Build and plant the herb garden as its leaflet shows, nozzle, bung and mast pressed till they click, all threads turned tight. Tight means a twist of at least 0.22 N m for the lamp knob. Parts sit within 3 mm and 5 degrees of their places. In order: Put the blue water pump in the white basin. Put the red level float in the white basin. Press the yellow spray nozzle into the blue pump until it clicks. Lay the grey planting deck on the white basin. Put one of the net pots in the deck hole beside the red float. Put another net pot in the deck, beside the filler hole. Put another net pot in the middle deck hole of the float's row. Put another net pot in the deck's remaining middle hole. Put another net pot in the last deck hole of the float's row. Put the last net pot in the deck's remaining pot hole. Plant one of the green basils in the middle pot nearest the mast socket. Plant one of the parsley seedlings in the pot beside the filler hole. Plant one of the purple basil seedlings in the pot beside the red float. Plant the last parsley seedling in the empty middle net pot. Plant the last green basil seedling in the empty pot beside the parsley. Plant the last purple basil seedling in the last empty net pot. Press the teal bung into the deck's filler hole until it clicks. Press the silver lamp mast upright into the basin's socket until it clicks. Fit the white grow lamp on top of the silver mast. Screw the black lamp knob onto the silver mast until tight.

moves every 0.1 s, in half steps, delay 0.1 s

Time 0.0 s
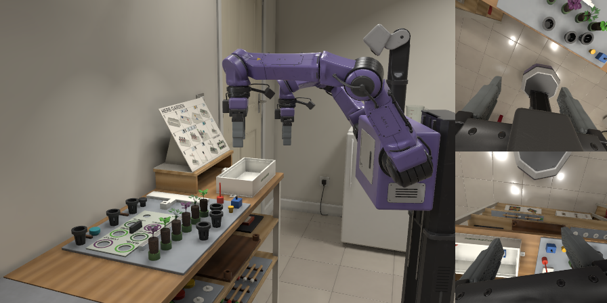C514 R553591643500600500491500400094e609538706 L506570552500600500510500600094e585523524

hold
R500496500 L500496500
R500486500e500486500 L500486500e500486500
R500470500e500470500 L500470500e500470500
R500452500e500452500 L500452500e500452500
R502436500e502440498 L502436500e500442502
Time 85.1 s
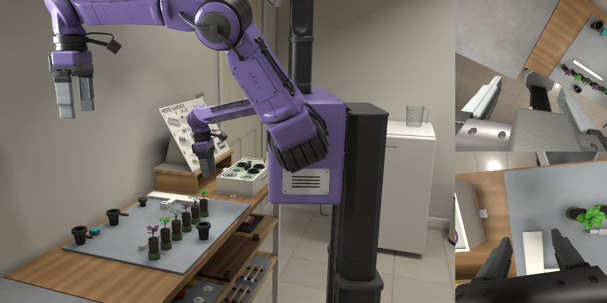C514 R479621637516599496471501404064e551552659 L416536480500600500508500600094e496490454

R484496325495510492500
R492496324495508492500
R498496323497508494500
R502498323497506494500
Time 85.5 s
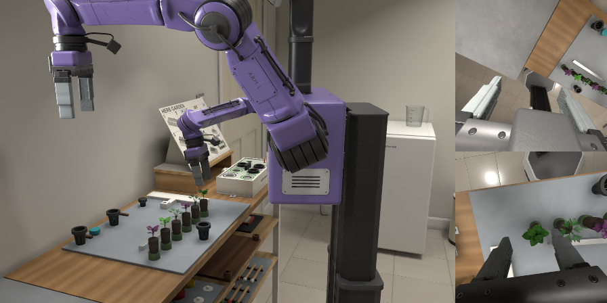C514 R475620608521598493466500406064e530552658 L416536480500600500508500600094e496490454

R508504323497506494500
R510514326e369504448
R515538336496504496500e374518437
R515560354496504498500e387530434
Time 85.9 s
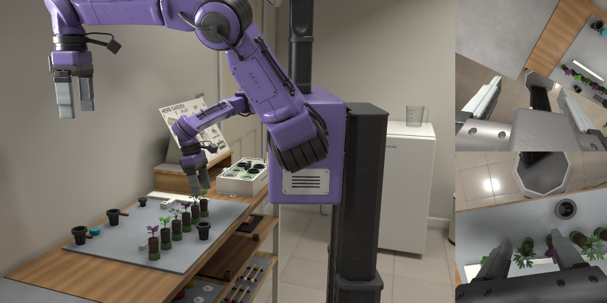C514 R476621582524597492464501407064e510553651 L416536479500600500508500600094e496490454

R512574394e419538445
R506576435e450538462
R503556472e478528480
R501534490e493516493
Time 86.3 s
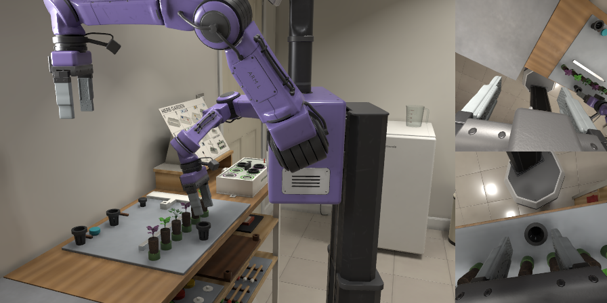C514 R478631565525597491462501407064e499558644 L416537479500600500508500600094e496489454

Re500508498
hold
hold
R498500500
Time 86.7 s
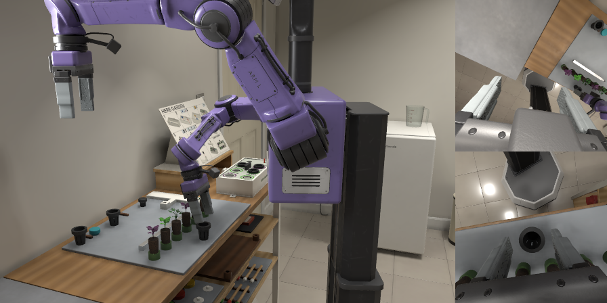C514 R478634565524597490462500407064e499559643 L416536480500600500508500600094e496489454

hold
hold
R498500502
hold
hold
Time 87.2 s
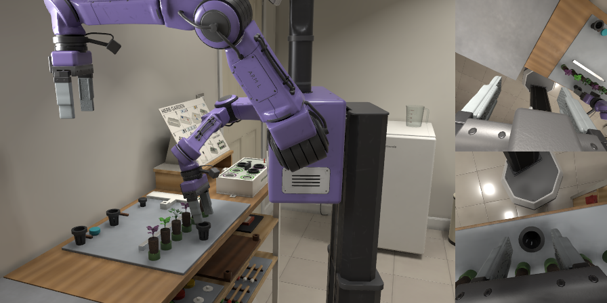C514 R478634565524597490462500407064e499559644 L416537479500600500508500600094e496489453

hold
R500512500
R500524500
R502536500
R502538502
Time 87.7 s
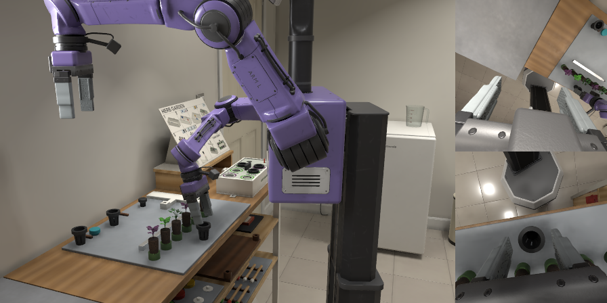C514 R478636565524597490462500407064e499559643 L416536479500600500508500600094e496489453

R500530502
hold
R500508500500500500500
R500502500500500500476
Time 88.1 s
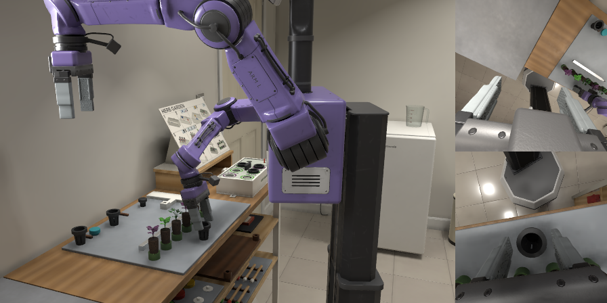C514 R478641565524597490462500407064e499561643 L416537479500600500508500600094e496489453

hold
hold
hold
hold
R502500500500500500496
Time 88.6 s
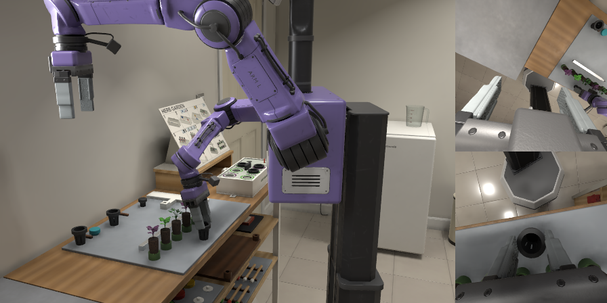C514 R478641565524597490462500407043e499561643 L416537479500600500508500600094e496489453

hold
hold
hold
hold
R502500498
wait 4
R500476500e502494502
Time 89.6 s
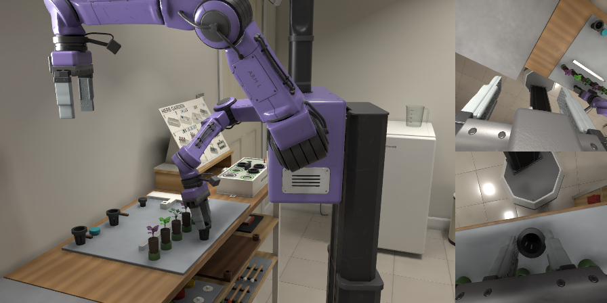C514 R478641565524597490462500407043e499561643 L416537479500600500508500600094e496489453

R500446500e507480509
R500400500e509458513
R499366506e513442515
R497354530e533434529
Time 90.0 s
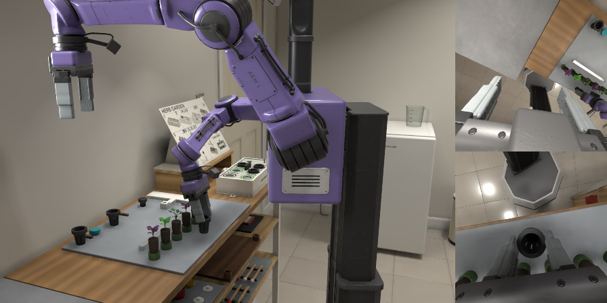C514 R478632565524597490462499408043e499559644 L416537479500600500508500600094e496489454

R494360565e560438541 Le500498500
R490394609e593456556
R489428646e616476558
R490464670e630496556
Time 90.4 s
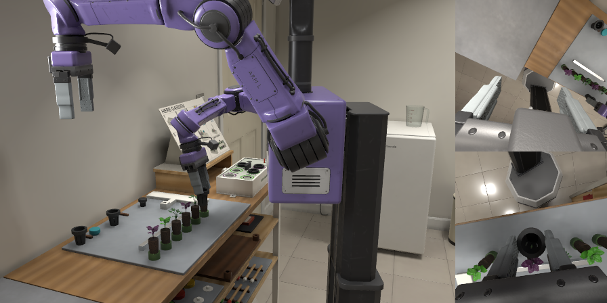C514 R477611577523597490462499408043e511549652 L416537479500600500508500600094e496489454

R492488679e631508546
R495502683502500498500
R499506685
R505508686
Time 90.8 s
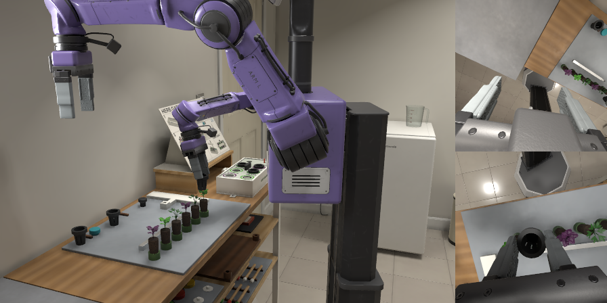C514 R475610600524597489462499408043e526550657 L416536480500600500508500600094e496489454

R511510688
R517510687
R523512687
R529512684
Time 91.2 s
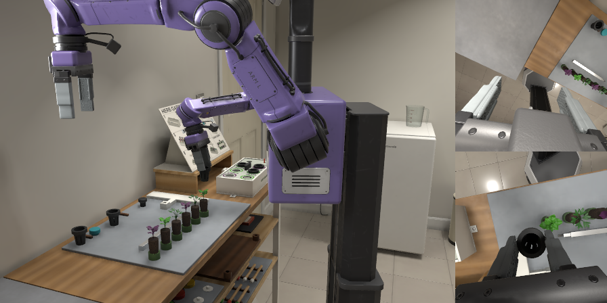C514 R477611631524597489462499408043e545552659 L416536480500600500508500600094e496489454

R535512684
R543510683
R551510682
R559512679
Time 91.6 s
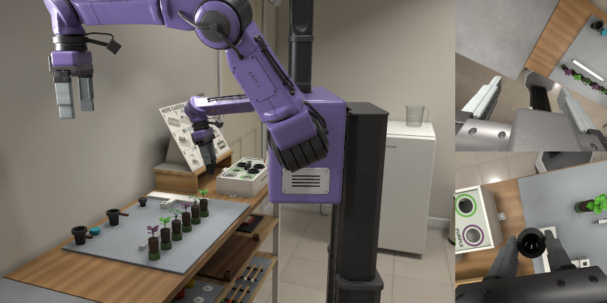C514 R482613658524597489462499408043e553553658 L416537479500600500508500600094e496489454

R568512674
R578512670
R587514665
R597522658e516500499
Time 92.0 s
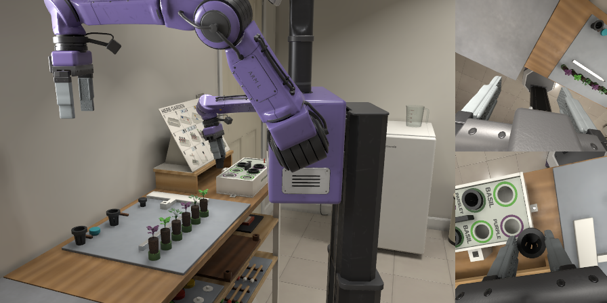C514 R491614681524596489462499408043e556554658 L416536480500600500508500600094e496489454

R598532646
R585546615
R561552579
R538544545
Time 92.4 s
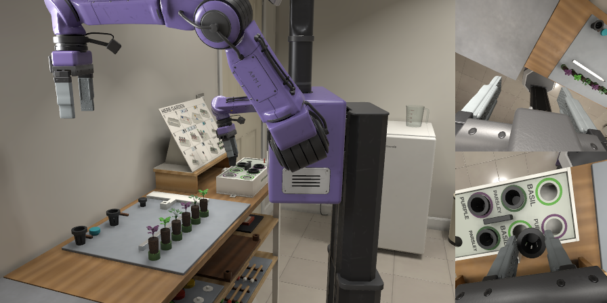C514 R506620702524596489462499408043e558554657 L416536480500600500508500600094e496489454

hold
hold
hold
hold
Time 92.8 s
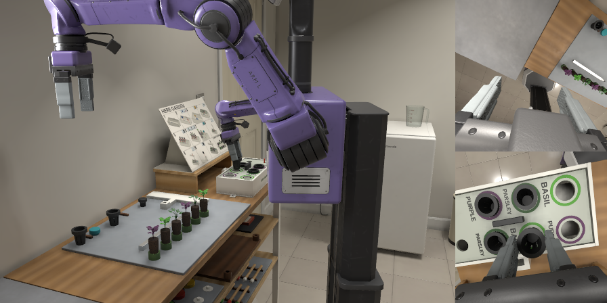C514 R508624705524597490462500408043e558555657 L416537479500600500508500600094e496489454

hold
R498508500
R498516500
R498530500
R498540500
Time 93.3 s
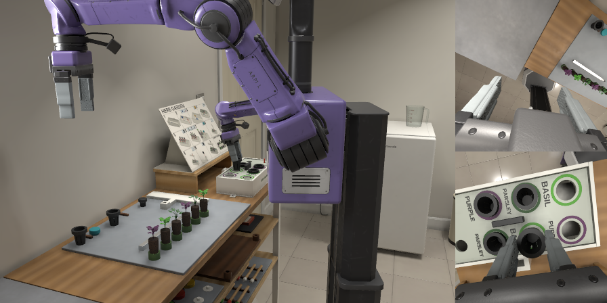C514 R508625705524596490462500408043e557555658 L416536479500600500508500600094e496489454

R498548500
R500552500500500502500
R500546500
R500536500
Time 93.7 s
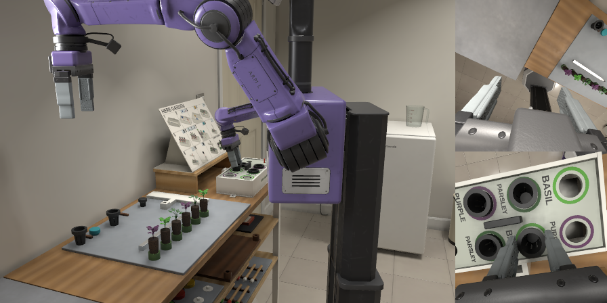C514 R508633705524597490462500408043e555555658 L416536480500600500508500600094e496489454

hold
R502510500
hold
hold
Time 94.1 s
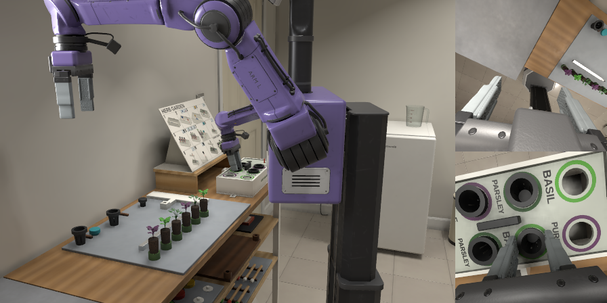C514 R508636705524597490462500408043e554555658 L416536479500600500508500600094e496489454

hold
R500502500500500500514
hold
hold
hold
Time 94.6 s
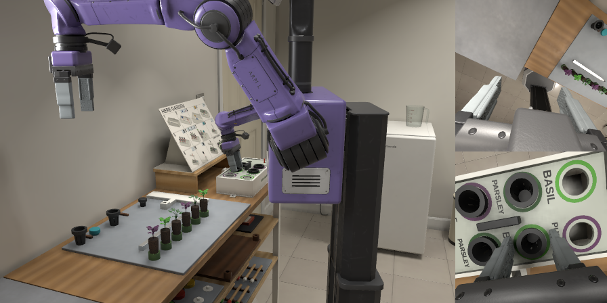C514 R508636705524597490462500408057e554555658 L416536480500600500508500600094e496489454

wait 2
R495478492
R486456479
R463442445500500502500
R438444411
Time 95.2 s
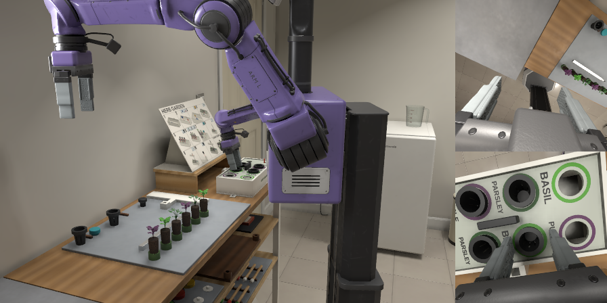C514 R506631703523597490462500408057e556555658 L416536480500600500508500600094e496489454

R415460381502500504500
R399478365503500506500
R392492355503500506500
R386500354503500508506
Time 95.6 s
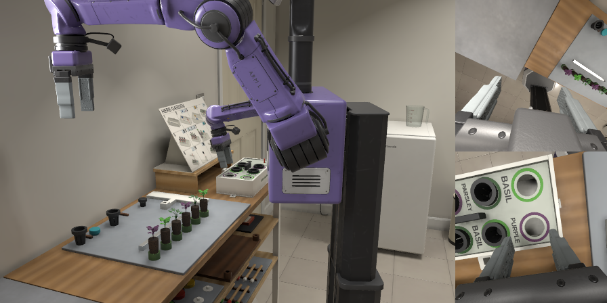C514 R492626685521597492462501407057e556554658 L416536479500600500508500600094e496489454

R384504354501502508500
R382506356501500510500
R379506359501500510500
R377506359503500510500
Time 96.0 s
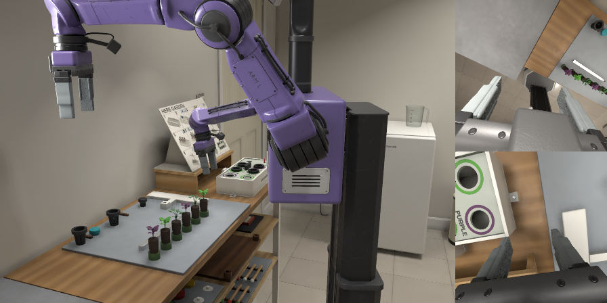C514 R475627664517598494462501408063e547553659 L416536480500600500508500600094e496489454

R373506361503500510500
R371506363503500512500
R369506367503500512500
R367506370503500512500
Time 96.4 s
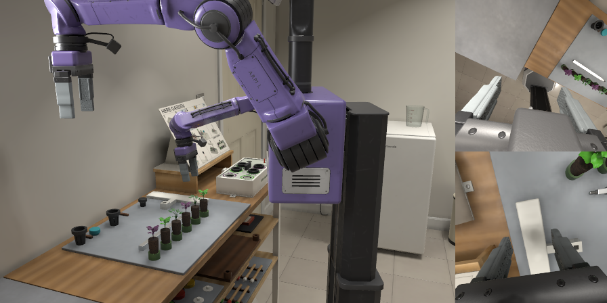C514 R456628644512599496462501408063e529551658 L416537479500600500508500600094e496489454

R364506372503500512500e361492455
R362506372503500512500e362498442
R360506374503502512500e361504428
R358506376503502510500e364506414
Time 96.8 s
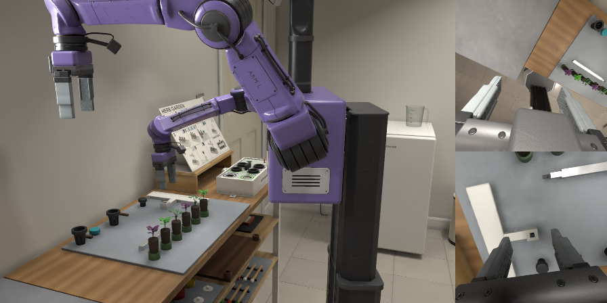C514 R435629626507600498462501408063e508550650 L416536479500600500508500600094e496489454

R356506379503500510500e366506400
R354506381503500510500e373514383
R353510385503500510500e381522368
R358516393e390536351
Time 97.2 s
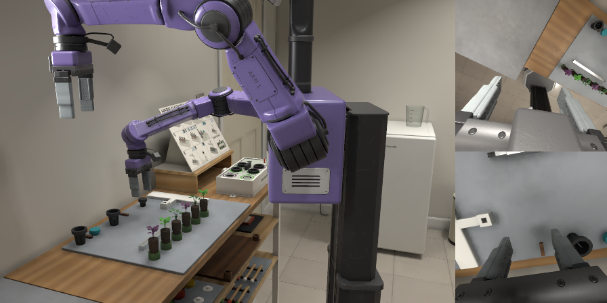C514 R414630608504600499461501408063e489551634 L416537479500600500508500600094e496489454

R381528410501500508500
R412536434
R448532459
hold
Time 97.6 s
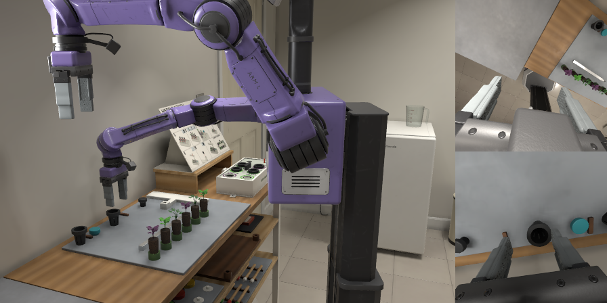C514 R398634597501600500461500408063e477557615 L416537479500600500508500600094e496490454

hold
R496502498
hold
hold
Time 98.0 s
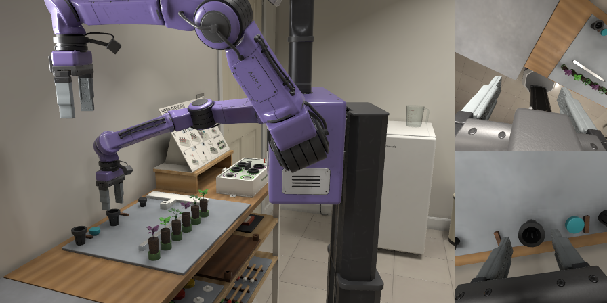C514 R397635596500600500461500408063e476558613 L416536480500600500508500600094e496490454

R498512498
R500526500
R500538500
R500540500
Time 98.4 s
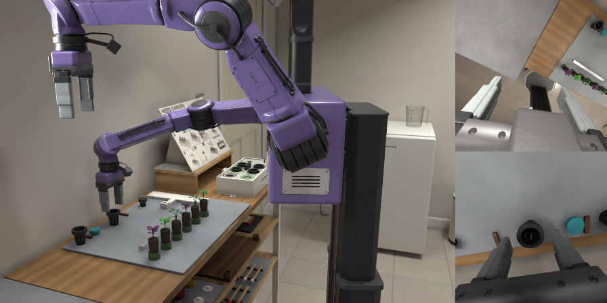C514 R397638596500600500461500408063e476560612 L416537479500600500508500600094e496490454

R500532500
hold
hold
R500502500500500500477
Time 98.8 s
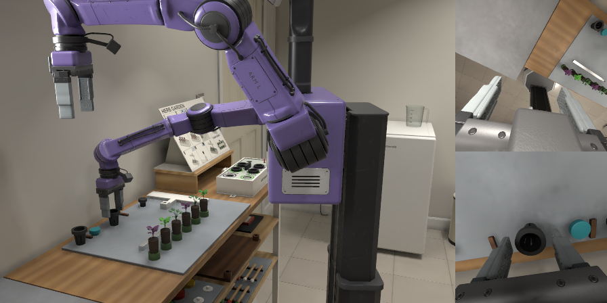C514 R397642596500600500461500408063e476562611 L416537479500600500508500600094e496490454

hold
hold
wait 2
R500500500500500500495
hold
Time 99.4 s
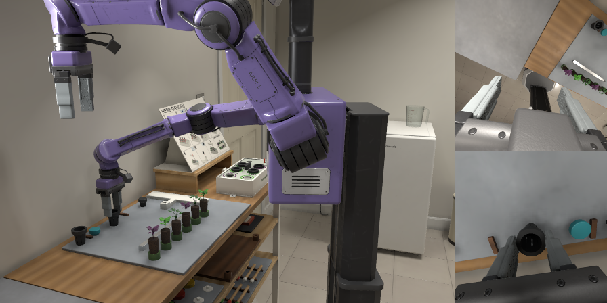C514 R397642596500600500461500408043e476562610 L416537479500600500508500600094e496490454

hold
R511478507
R524458518
R558440543e544448606
R595440568e571444638
R629450589e601448657
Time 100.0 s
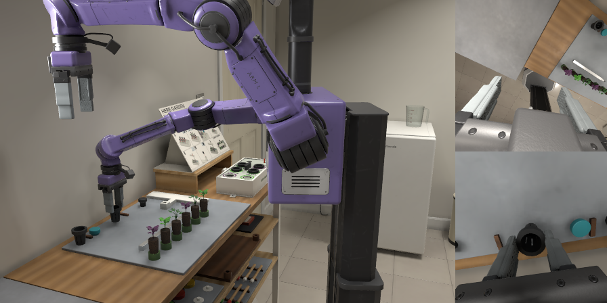C514 R401636599500600500461500408043e480556622 L416537479500600500508500600094e496489454

R646462601e623460653
R654472604
R656478606
R658480606
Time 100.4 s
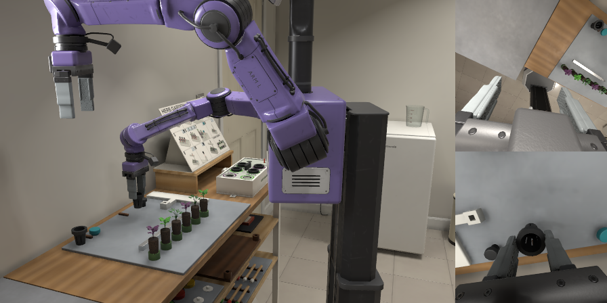C514 R422630614499600500461500408043e500550644 L416536480500600500508500600094e496489454

R658480606
R658482606
R656482606
R656482606
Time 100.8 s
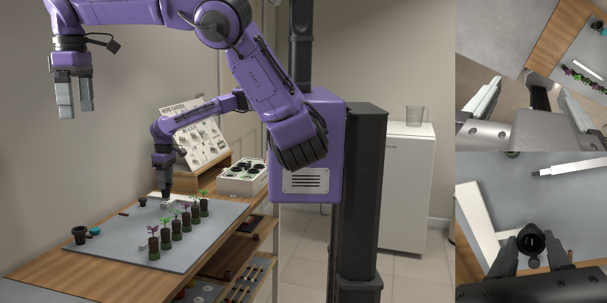C514 R445627630499600500461499408043e525549657 L416537479500600500508500600094e496489454

R656482606
R656482606
R656482606e677534482
R657482608e670528466
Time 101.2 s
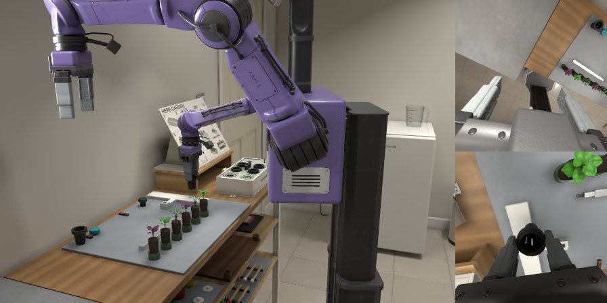C514 R468624645499600499461499408043e553555658 L416537479500600500508500600094e496489454

R657482608
R657482610
R657482610
R657488610
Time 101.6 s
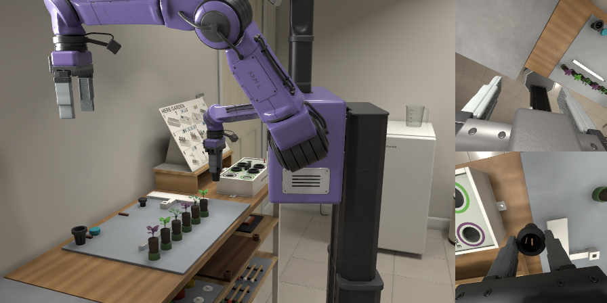C514 R491622661499600499462499408043e577558651 L416537479500600500508500600094e496490454

R652496604
R626514587e575520443
R594528564e546522460
R558528539e524520476
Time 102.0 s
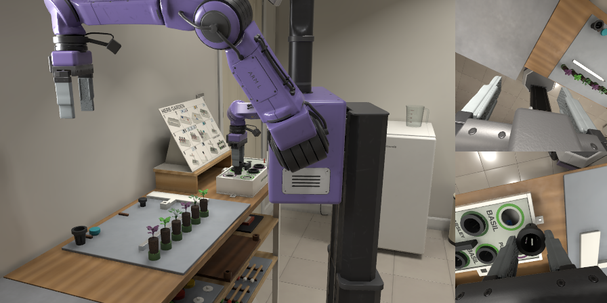C514 R512621676499600499461499408043e590561641 L416536479500600500508500600094e496489454

hold
hold
hold
hold
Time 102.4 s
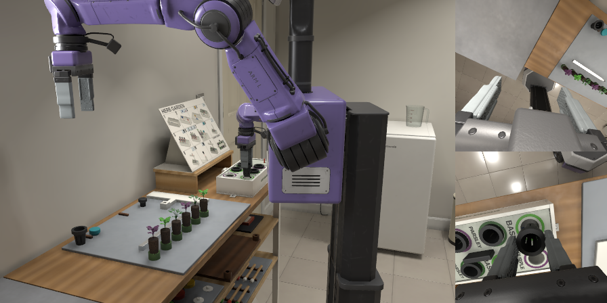C514 R517625679500600500461500408043e591563640 L416537479500600500508500600094e496489454

hold
R502508502
R502516502
R502530502
R502540500
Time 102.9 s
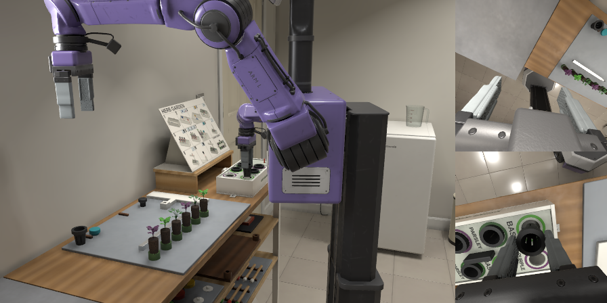C514 R518626679500600500461500408043e591563640 L416536479500600500508500600094e496489453

R500550500
R500552500
R500546500e496520498
R500536500
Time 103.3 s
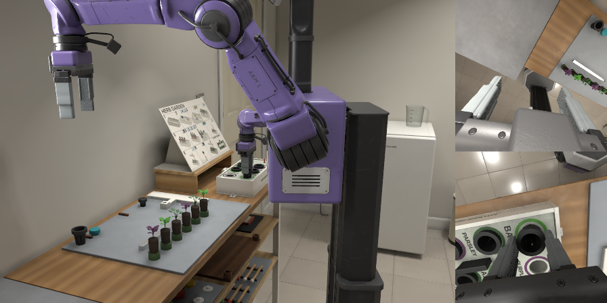C514 R518633680500600500461500408043e590565640 L416536479500600500508500600094e496489453

hold
R500510500
R500504498
hold
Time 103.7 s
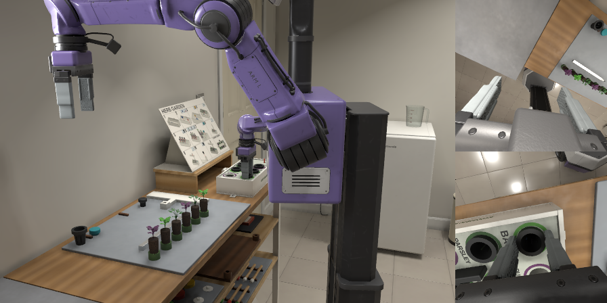C514 R518637680500600500461500408043e590566640 L416536479500600500508500600094e496489454

hold
hold
R500502500500500500514
hold
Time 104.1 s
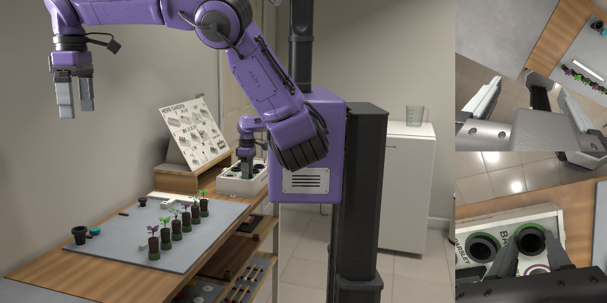C514 R518637679500600500461500408049e590566640 L416536479500600500508500600094e496489454

hold
hold
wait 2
R493478495
R482458484500504500500
